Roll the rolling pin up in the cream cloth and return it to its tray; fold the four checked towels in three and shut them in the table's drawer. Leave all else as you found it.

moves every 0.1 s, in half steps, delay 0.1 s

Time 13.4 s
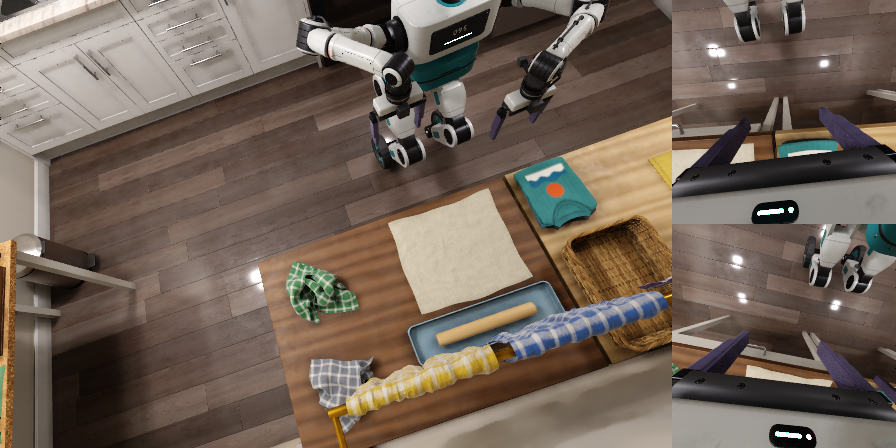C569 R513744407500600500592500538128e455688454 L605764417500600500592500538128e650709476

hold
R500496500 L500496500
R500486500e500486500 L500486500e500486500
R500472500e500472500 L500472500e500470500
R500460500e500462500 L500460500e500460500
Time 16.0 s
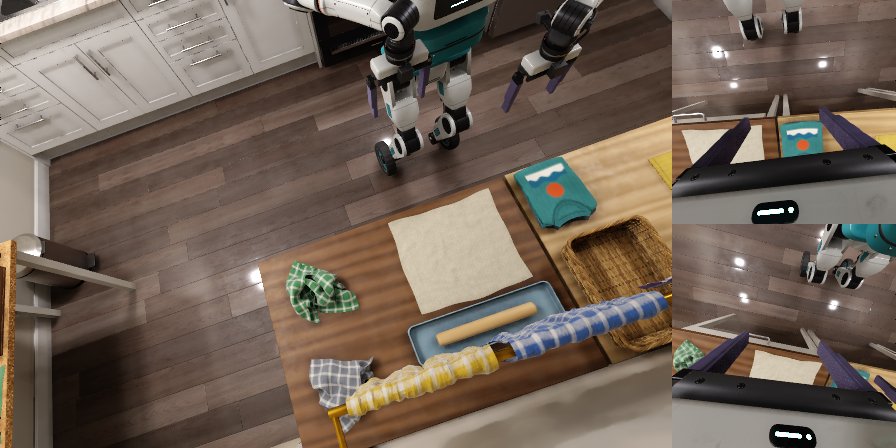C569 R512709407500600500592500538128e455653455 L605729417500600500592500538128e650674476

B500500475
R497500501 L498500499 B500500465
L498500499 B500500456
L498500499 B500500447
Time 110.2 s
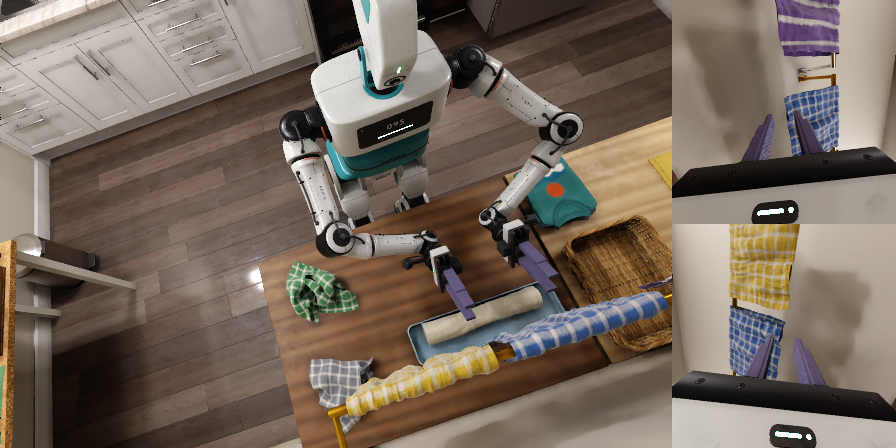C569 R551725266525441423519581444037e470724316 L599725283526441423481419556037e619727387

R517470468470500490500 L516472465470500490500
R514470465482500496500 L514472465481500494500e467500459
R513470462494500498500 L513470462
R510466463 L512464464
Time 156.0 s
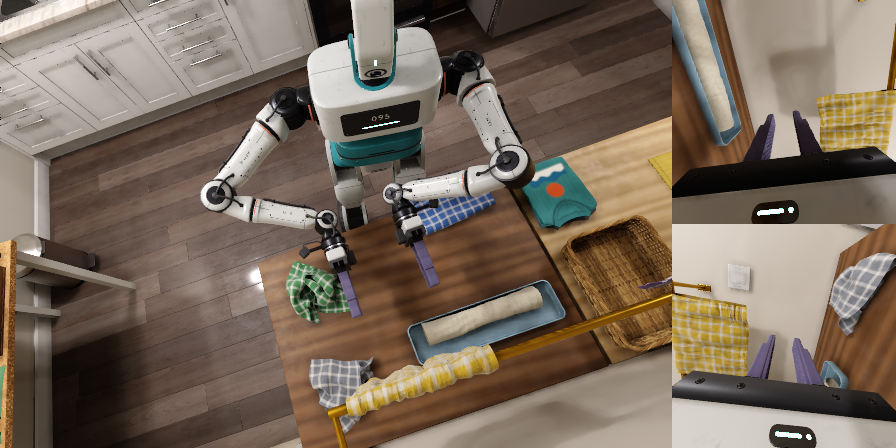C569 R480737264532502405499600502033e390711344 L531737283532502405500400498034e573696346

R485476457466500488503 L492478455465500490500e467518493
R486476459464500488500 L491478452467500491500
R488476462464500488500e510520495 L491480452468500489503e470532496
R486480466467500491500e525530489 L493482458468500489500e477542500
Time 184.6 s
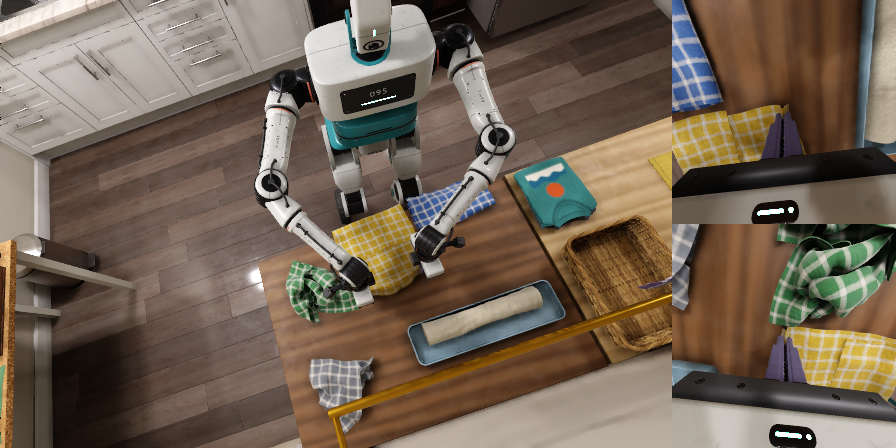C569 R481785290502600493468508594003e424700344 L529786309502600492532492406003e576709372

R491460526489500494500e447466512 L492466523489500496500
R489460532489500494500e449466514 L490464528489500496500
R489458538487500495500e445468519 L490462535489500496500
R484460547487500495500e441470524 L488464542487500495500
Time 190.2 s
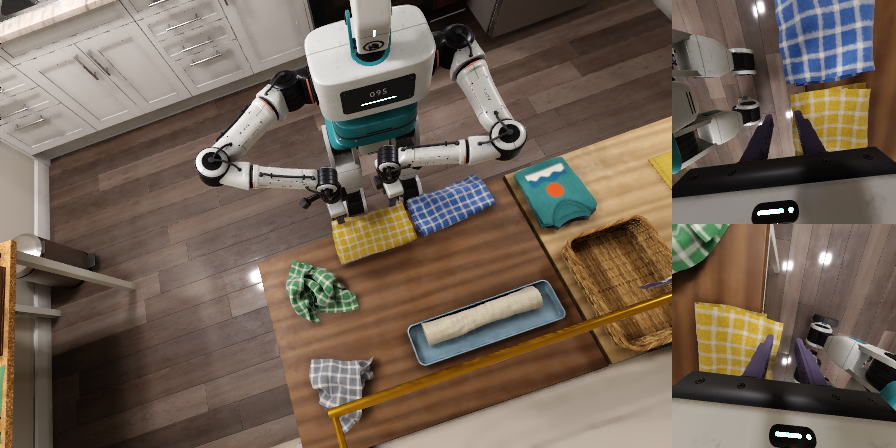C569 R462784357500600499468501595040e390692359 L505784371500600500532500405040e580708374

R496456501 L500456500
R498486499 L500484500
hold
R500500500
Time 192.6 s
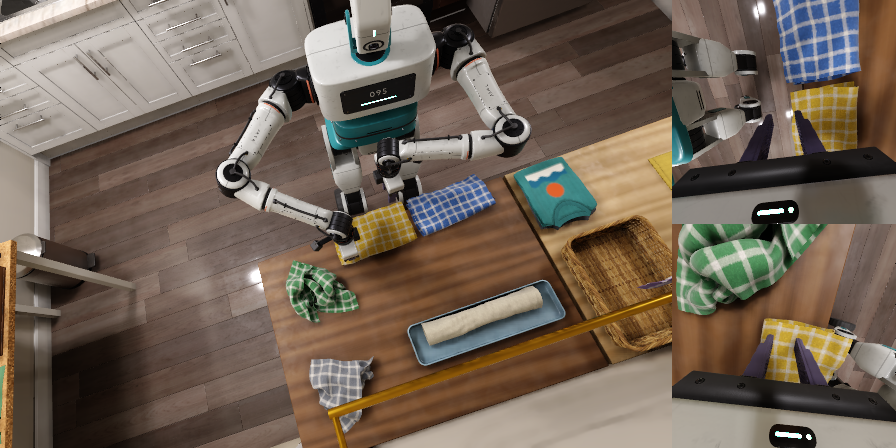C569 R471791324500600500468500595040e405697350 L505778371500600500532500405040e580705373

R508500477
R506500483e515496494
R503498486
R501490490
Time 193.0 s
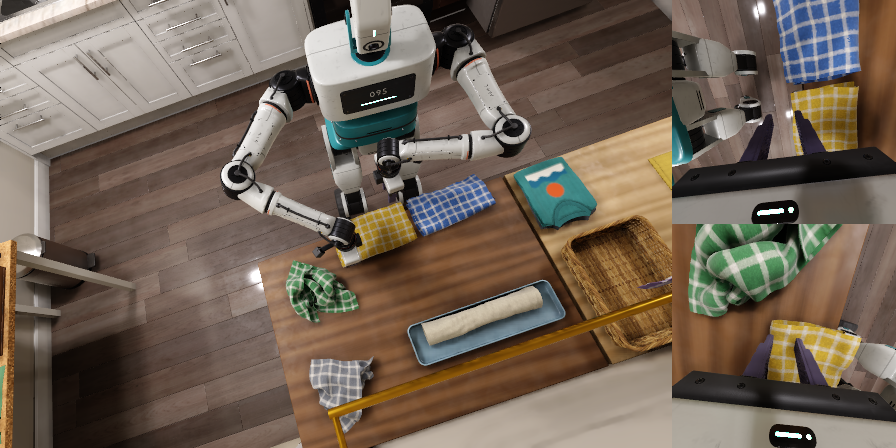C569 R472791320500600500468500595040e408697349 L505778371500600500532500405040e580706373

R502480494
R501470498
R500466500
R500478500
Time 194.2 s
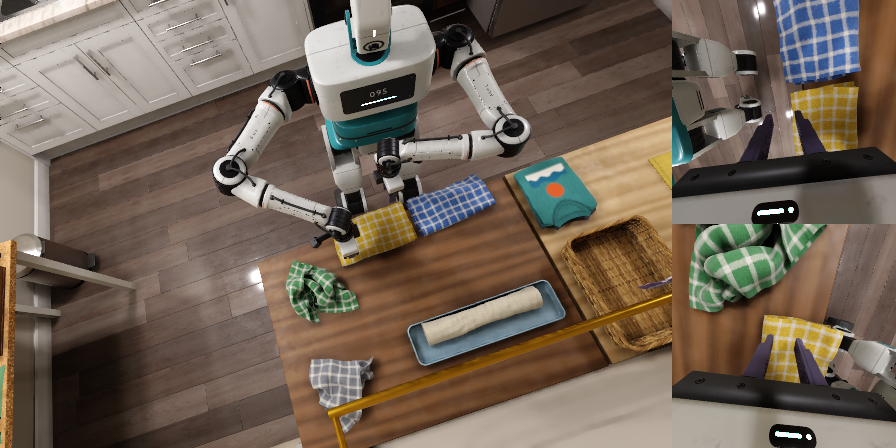C569 R470786328500600499468501595040e403694351 L505778371500600500532500405040e580706373

R496518524
R497524509
R499524504
R499520502
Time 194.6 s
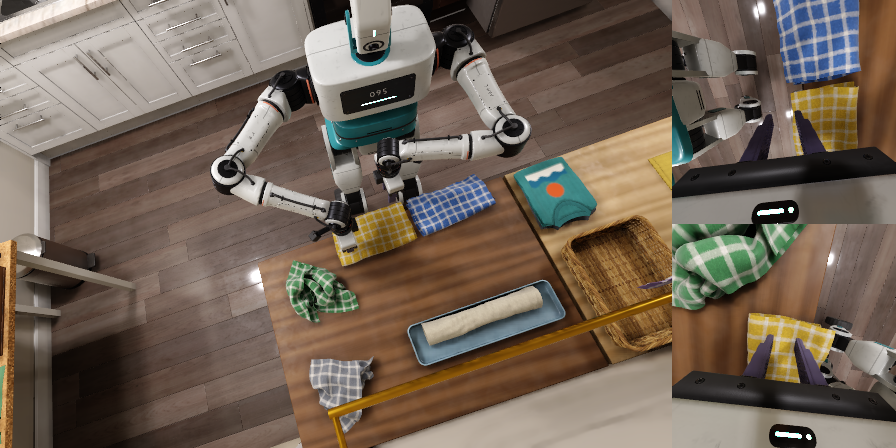C569 R469790332500600500468500595040e402695351 L505778371500600500532500405040e580706373

R501510496
R503504491
R506500483
R508500477
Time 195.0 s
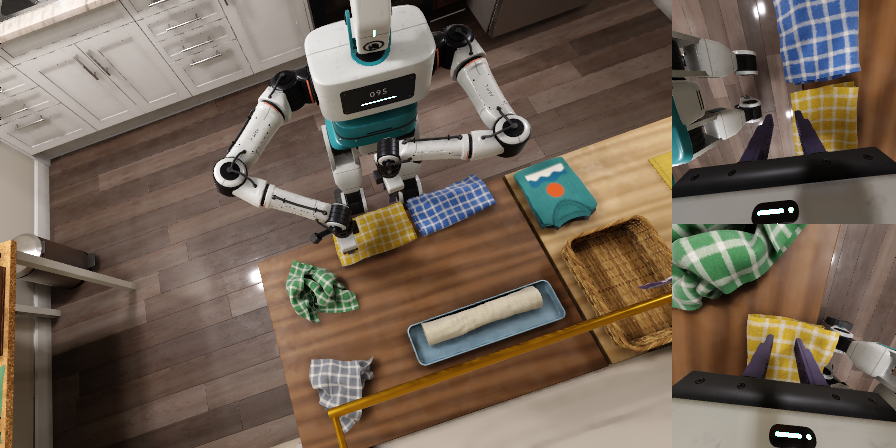C569 R470792330500600500468500595040e403696351 L505778371500600500532500405040e580706373

R508500475
R509500474
R509500474
R509500474
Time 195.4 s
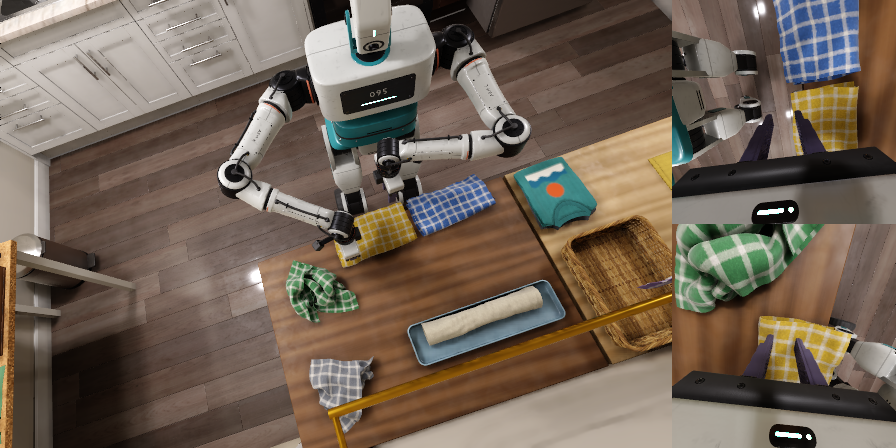C569 R472792324500600500468500595040e406697349 L505778371500600500532500405040e580706373

R507500479
R505498487
R503490492
R502480494
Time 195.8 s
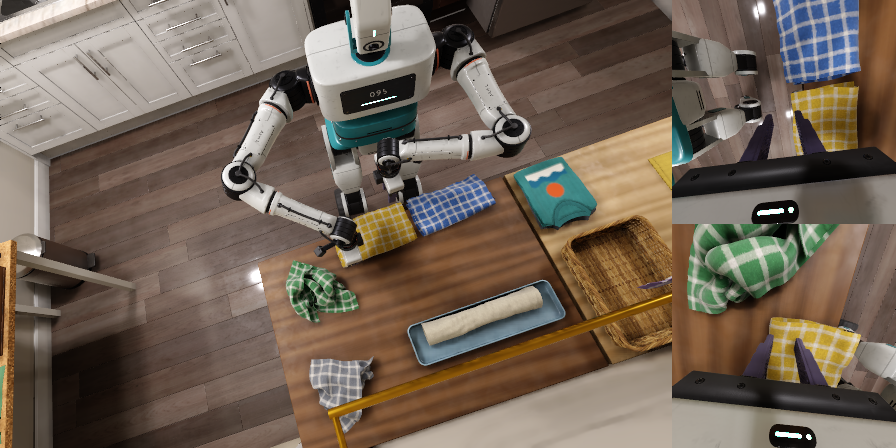C569 R473791321500600500468500595040e408698349 L505778371500600500532500405040e580706373

R501468496e497478503
R501462498
R500476500
R500492500
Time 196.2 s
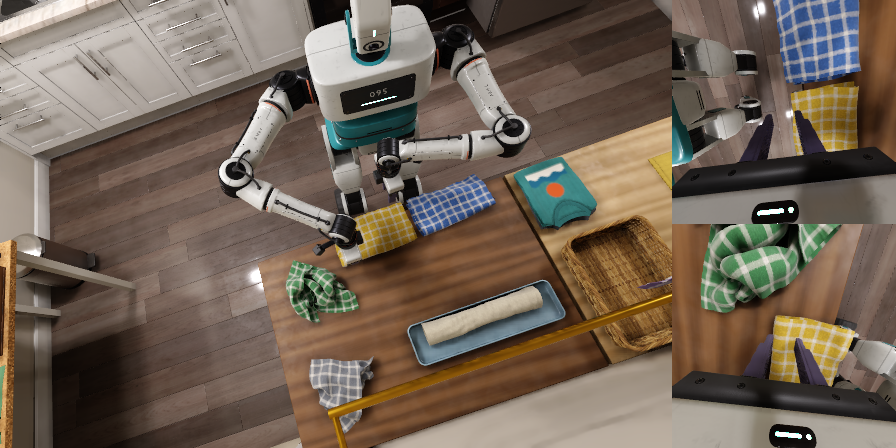C569 R473785320500600499468500595040e408694349 L505778371500600500532500405040e580706373

hold
R500500500
B499500500
B491500503
B478500509
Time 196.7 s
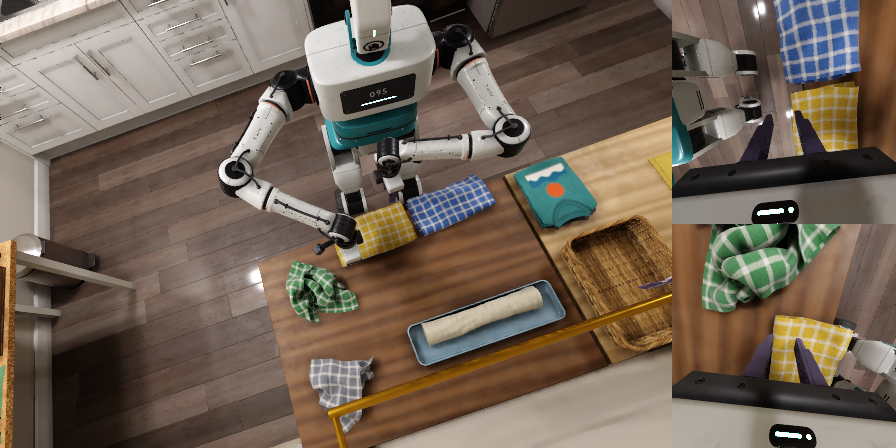C569 R473785321500600500467500595040e408694350 L505779372500600500532500405040e580706375

B463500515
B451499519
B445499521
B444499522
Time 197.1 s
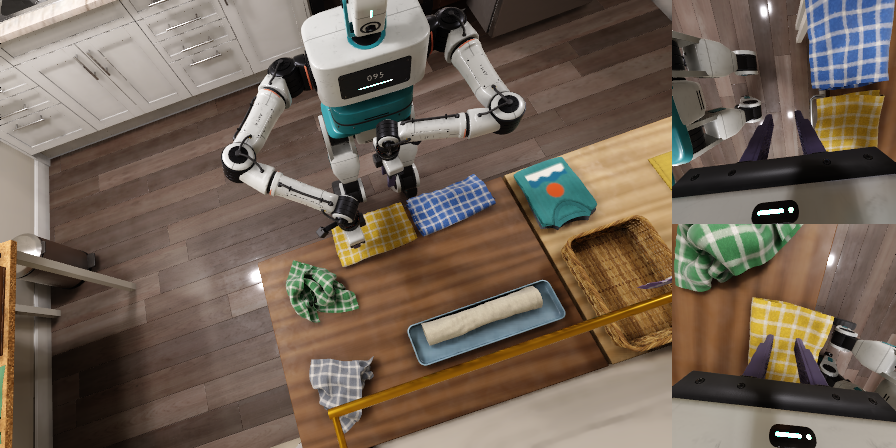C569 R476785340500600500462500593040e409694365 L505778392500600500537500407040e579706399

B448499521
B457499517
B470499512
B486500506
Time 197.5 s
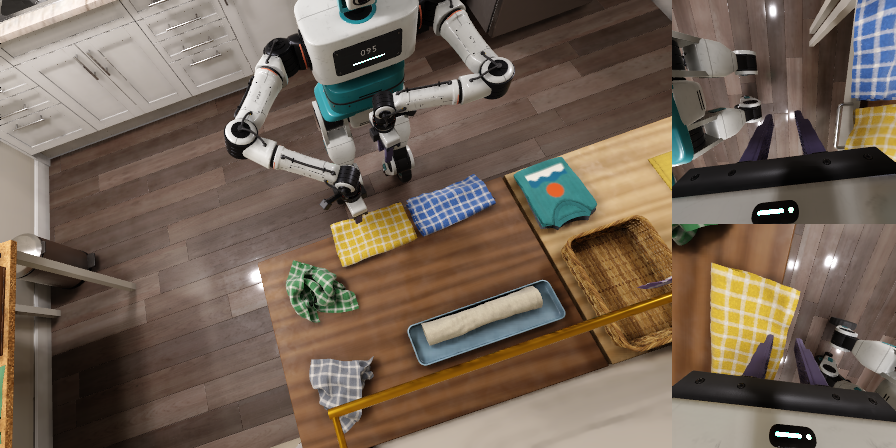C569 R476784358500600499458501591040e408694379 L503778412500600500542499409040e577706422

hold
hold
hold
hold
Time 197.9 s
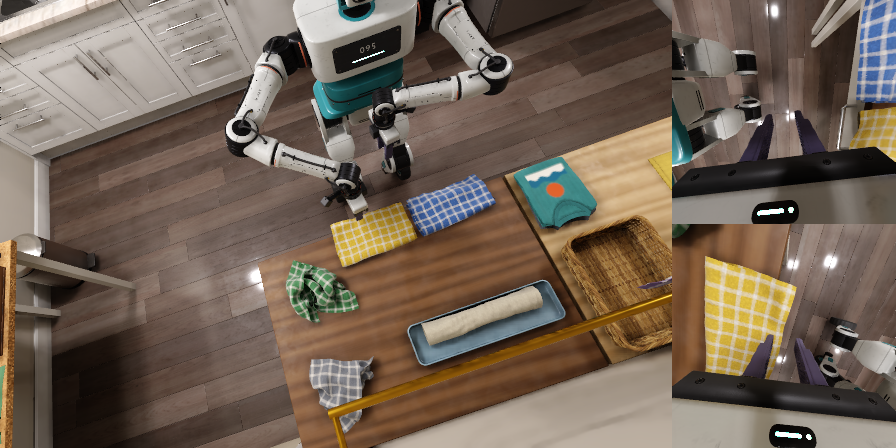C569 R477785358500600500457500590040e408694379 L503778412500600500542500409040e577706423

hold
hold
R487504514490498492500 L512498496494502498500
R477508530478498484503 L523496493491504497500
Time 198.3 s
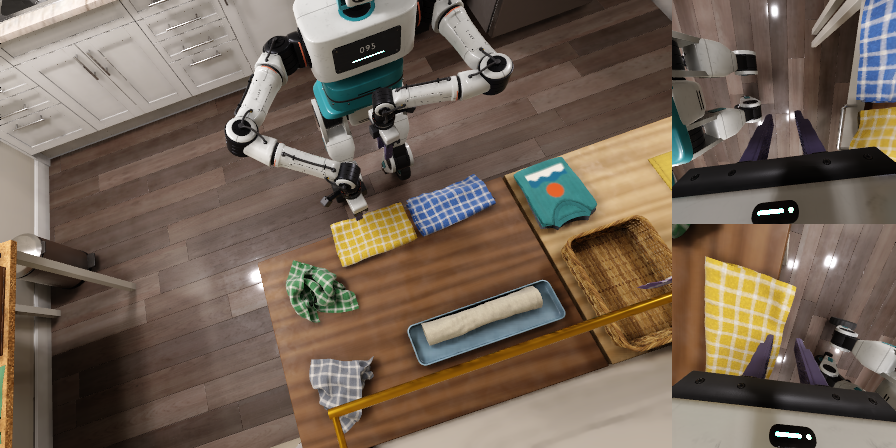C569 R476785359502600497457504590040e406694380 L504778411501600498542498409040e578705423

R475508536473498480500 L528494493489506496500
R480510533475496481500 L529496491487506495503
R485512531475496481500 L531498490487506494500
R488514528475498481500 L530498491489506494500
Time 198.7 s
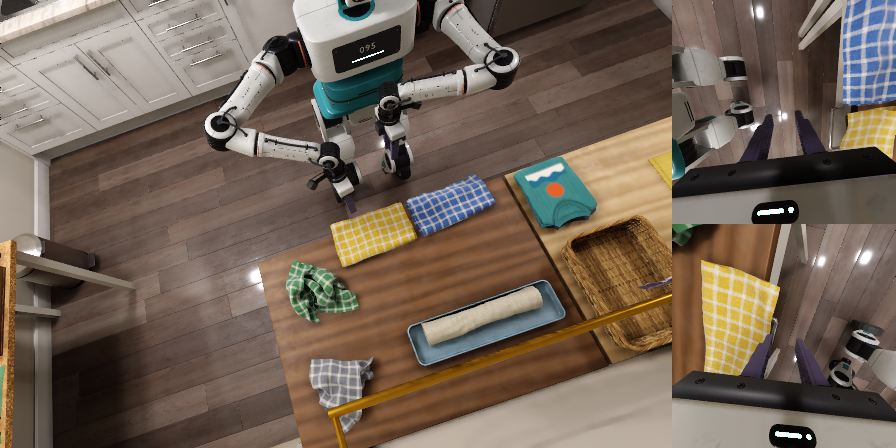C569 R471787367517596477457528586043e390696387 L510777410504599489537488408040e582703425

R490516522475498481500 L530496491489506496500
R495516515475496481500 L530498491489506496500
R499516510475496481503 L532500492489506494500
R501516503475496481500 L532500492489506494500
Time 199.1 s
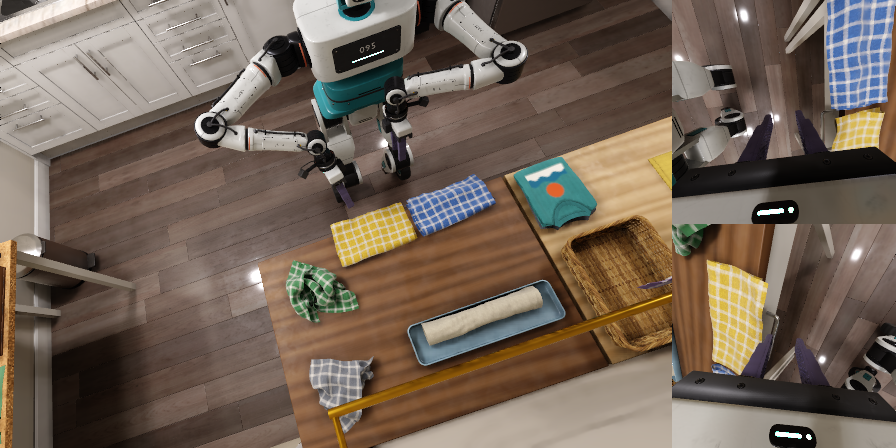C569 R470791371531586461461549578043e379704394 L517777408507598480532479408043e587701429

R505518498472496482500 L530498491487502495500
R508518494469496485500 L532498492487500495503
R513520494469496485500e497546509 L534500493489500496500
R515524494469494485500e504546506 L535502491489500496504
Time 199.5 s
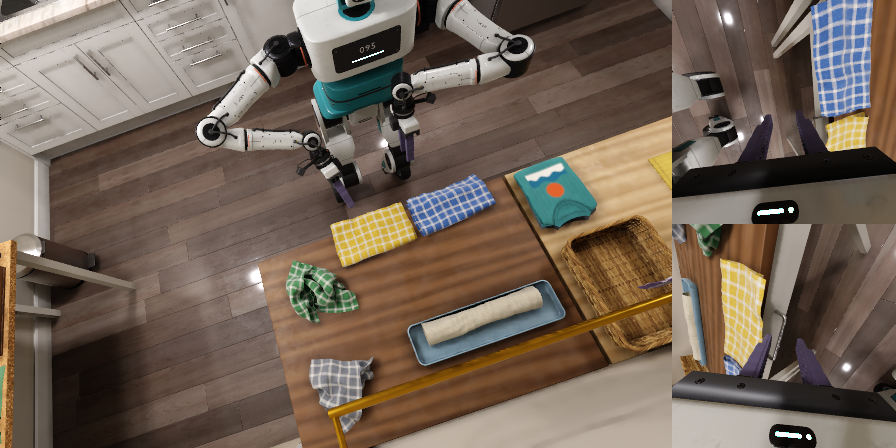C569 R471795370542572445467569564046e376713397 L524777406509595471530470410043e592701432

R520526496469494485500 L533502490489500496500
R525528496470496483500 L532502492489500496505
R527530495468496483500 L534502493489500496500
R529532495467494485500 L536504493489500494500
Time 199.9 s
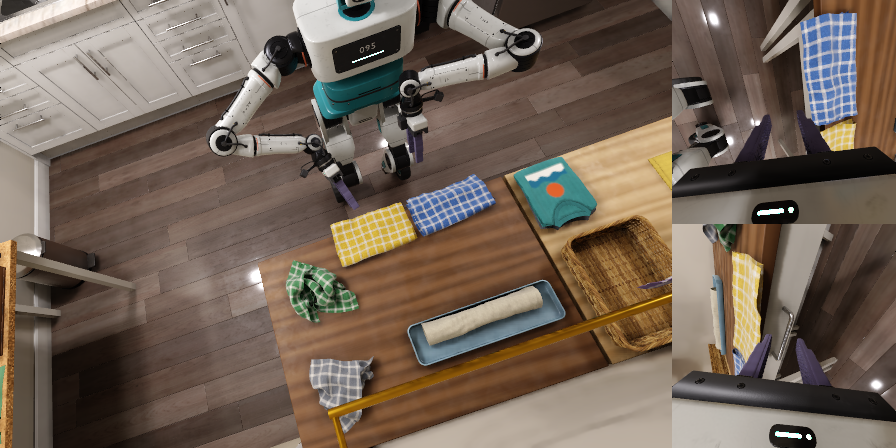C569 R476802369552552432474585546046e380726398 L532777404512592463529461413048e597701437

R534534495469494485500 L537504491489500494500
R539536492469496485500 L537504491489500496500
R541538491469496485500e559568499 L536504493489500496500
R539536492473494486500 L534504495489500496500e521500524
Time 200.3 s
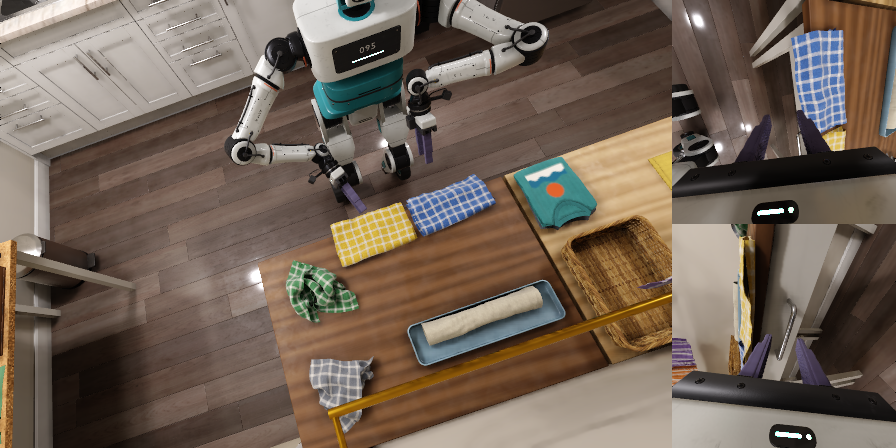C569 R484810368559529424483596524046e391742398 L540778403515588455528453416048e602701443

R525522496484496492500 L521502494e512496515
hold
hold
R501500498500500500500
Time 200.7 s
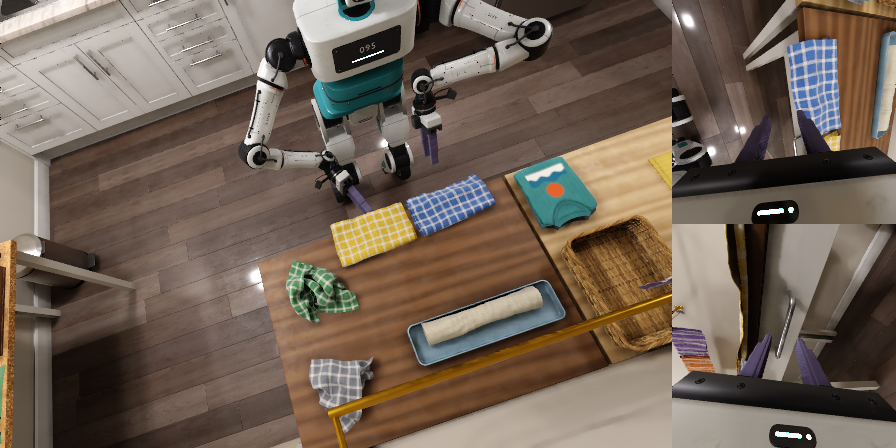C569 R487813367561521424487598516046e396746399 L542778402516587453527450418048e604701445

hold
R500500500 L500500500
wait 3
R499500497 L501502498
hold
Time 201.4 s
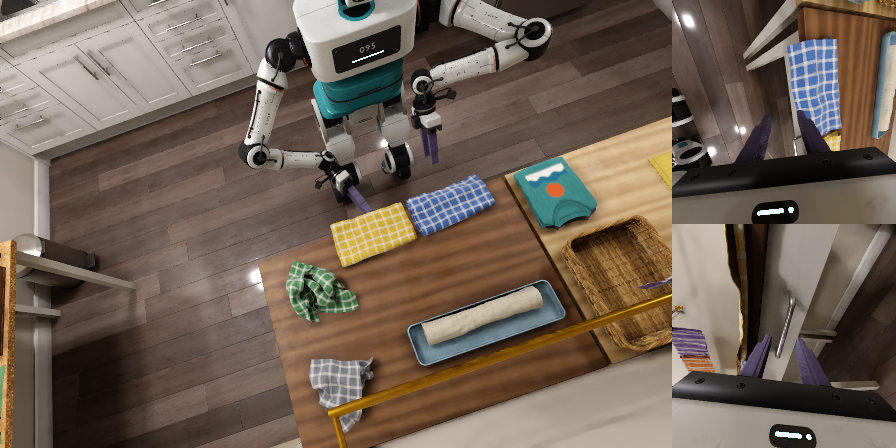C569 R487813367561521424487598516046e396746399 L542778402516587453527450418048e604701445

hold
hold
R519506475500500500497
R536512451
R538514450
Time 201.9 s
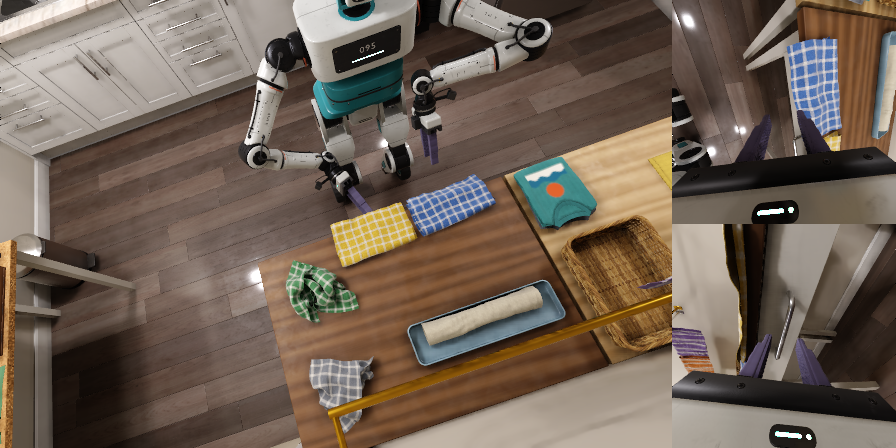C569 R490813363561520424487598516046e399747398 L542778402516587453527450418048e604701445

R531512460
R522510472
R515506482
hold
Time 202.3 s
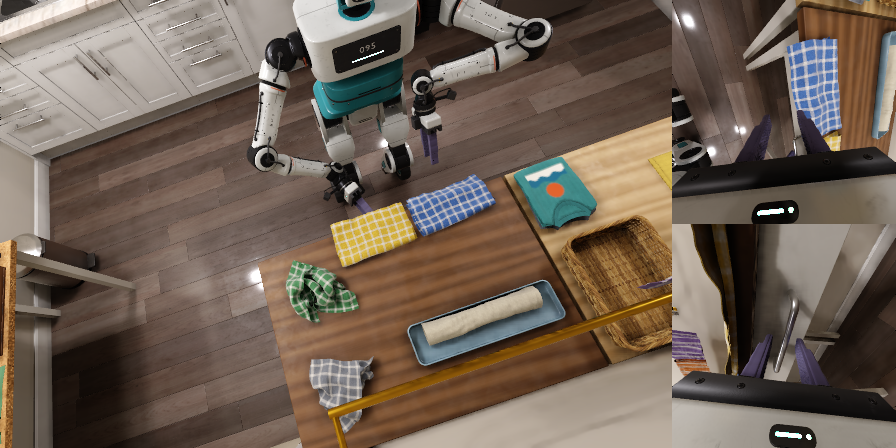C569 R496816355561521424487598516043e403748397 L542778402516587453527450418048e604701445

R501500498
R500500500500500500460
R500500500500500500460
R500500500500500500479
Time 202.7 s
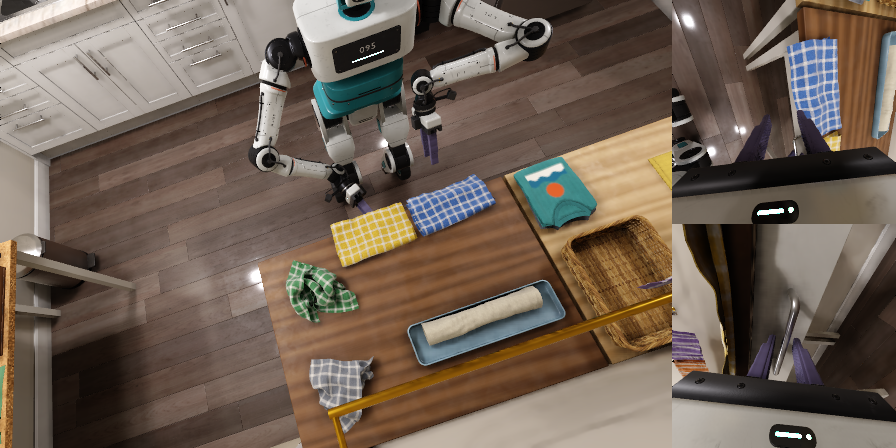C569 R497816355561520424487598516014e404748397 L542778402516587453527450418048e604701445

hold
hold
hold
R498502506
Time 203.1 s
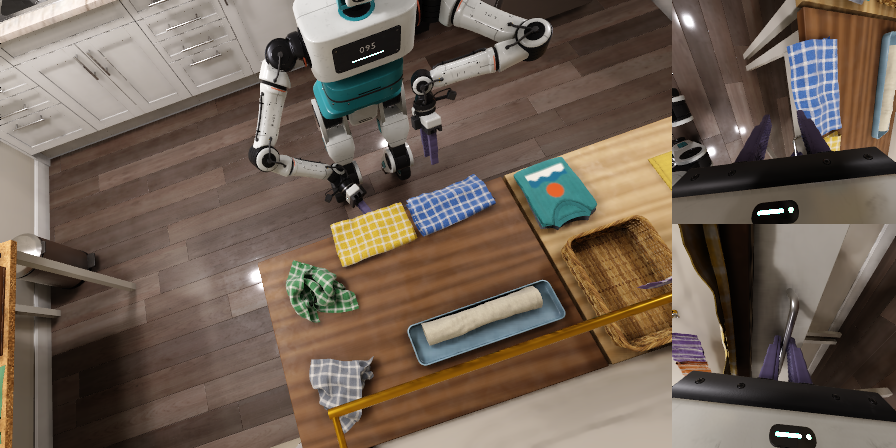C569 R497816355561520423490598517013e404749397 L542778402516587453527450418048e604701445

R496502511e501496496
R494502517
R492502525
R487502538 L499498502
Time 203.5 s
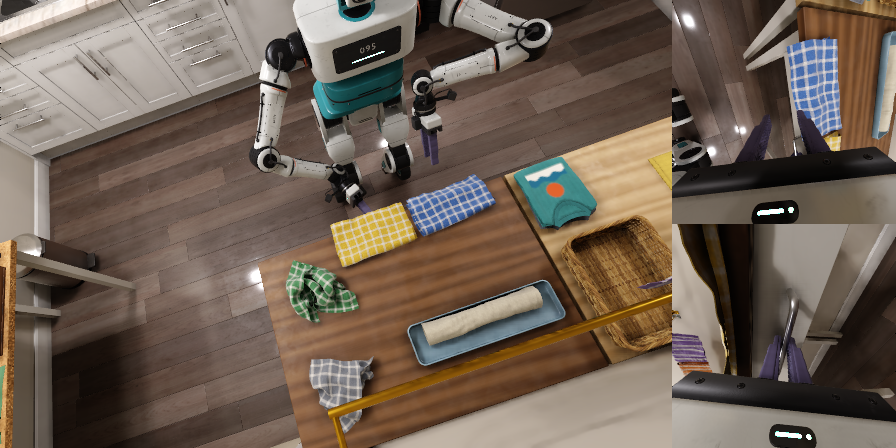C569 R497816355561519423490598517013e404749396 L542779401516587453527450418048e604701445

R482502551
R481502557
R481502557
R481502557
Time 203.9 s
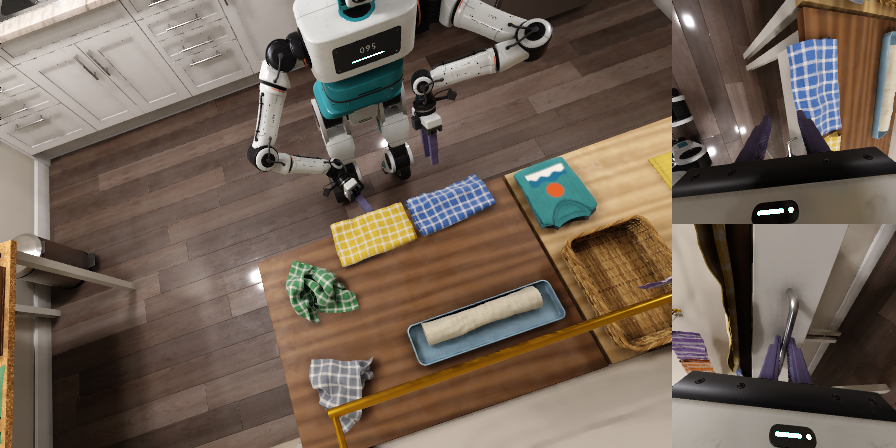C569 R494816363561519423490598517013e401750399 L542778402516587453527450418048e604701445

R481502557e489504509
R481502557
R481502557
R481502557
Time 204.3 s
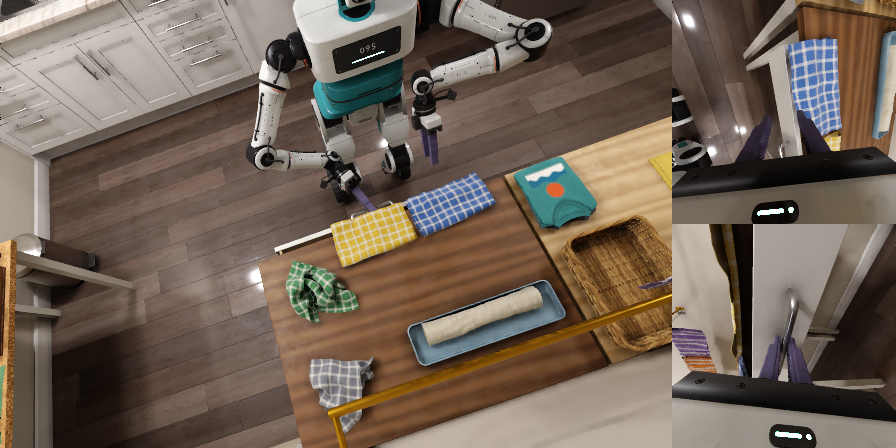C569 R491816371561519423490598517013e400751401 L542779402516587453527450418048e604701445

R481502555
R486502540
R491502526
hold
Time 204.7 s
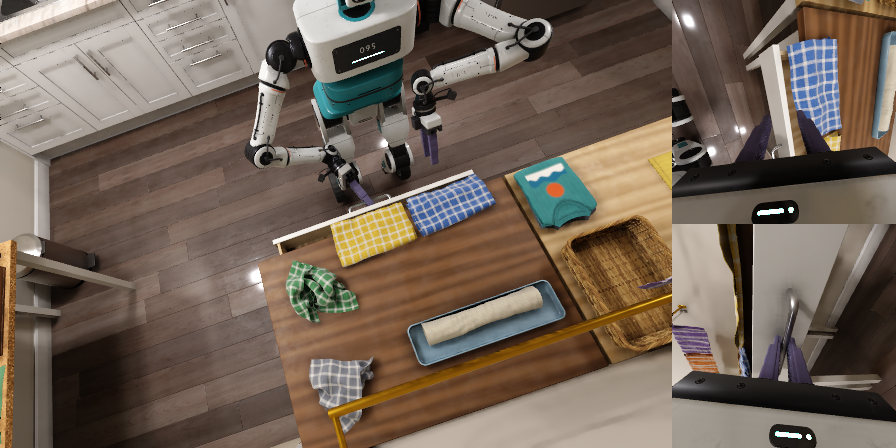C569 R489816376561519423490598517013e398753403 L542778402516587453527450418048e604701445

hold
hold
hold
B496500500
B484500500
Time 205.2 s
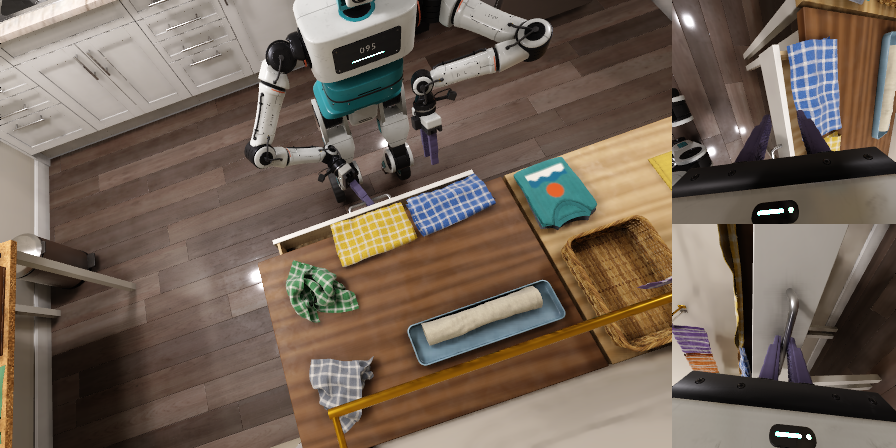C569 R489816376561519423490598517013e398753403 L542779402516587453527450418048e603701445

B467500500
B454500500
B447500501
B446500501
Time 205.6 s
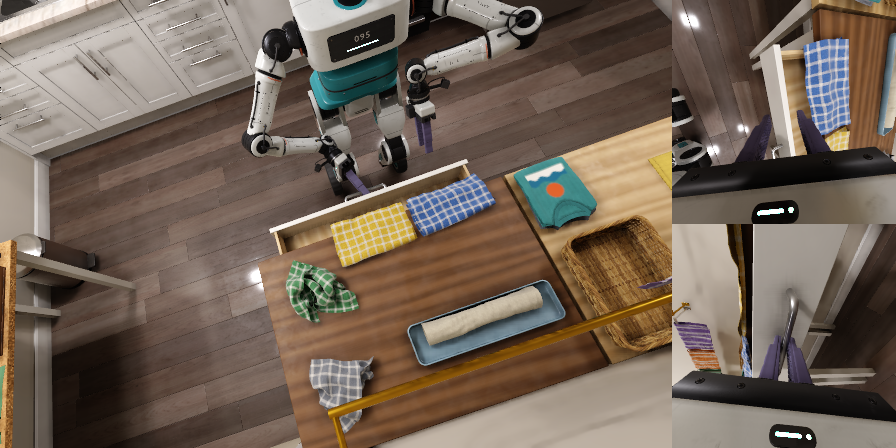C569 R484816393561519423490598516013e393753420 L537778419516587453527450418048e598701462

B451500500
B462500500
B478500500
hold
